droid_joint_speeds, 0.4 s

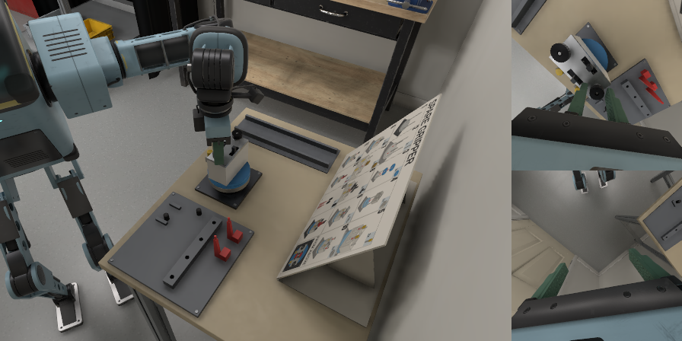R joints 159 18 -85 86 -54 107 -105, 429 -54 1186, 0 0 -100, 0 100 0, 110. L joints 5 91 47 118 -79 107 100, 370 464 990, 0 -1 -100, 94 -33 1, 33. Torso joints 354. Base. Camera 904 254 1554, -59 34 -74, 47 88 3

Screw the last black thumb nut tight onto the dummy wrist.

[0.00, 0.00, 0.00, 0.00, 0.00, 0.00, 0.00, 0.00, 0.08, 0.00, -0.07, 0.01, -0.01, 0.00, 2.18, 0.70, 0.000, 0.000, 0.000, 0.000]
